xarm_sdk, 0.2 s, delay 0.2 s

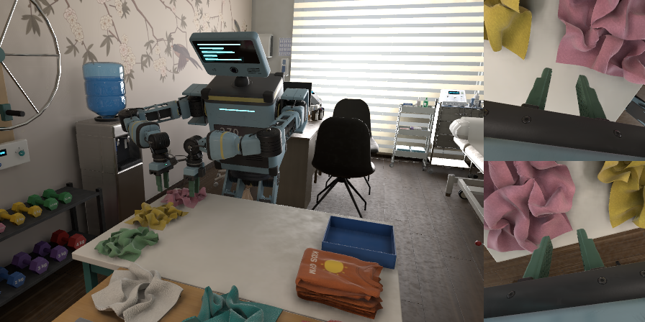R 407 -247 871, 0 4 -100, 100 -9 -1, 36. L 410 -96 870, -1 -3 -100, -100 -4 1, 36. Base. Camera 1657 541 1420, -91 -31 -28, -33 94 2
right.set_servo_cartesian([407.2, -247.5, 870.5, -179.6, -2.3, 84.8])
right.set_gripper_position(276)
left.set_servo_cartesian([409.8, -95.5, 870.1, 179.5, -1.8, -87.9])
left.set_gripper_position(274)
base.move(0.0, 0.0, 0.0)

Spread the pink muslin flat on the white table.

right.set_servo_cartesian([407.3, -247.3, 843.4, -179.6, -2.3, 87.8])
left.set_servo_cartesian([410.3, -104.1, 842.8, 179.2, -2.2, -91.4])
base.move(0.0, -0.2, 0.0)
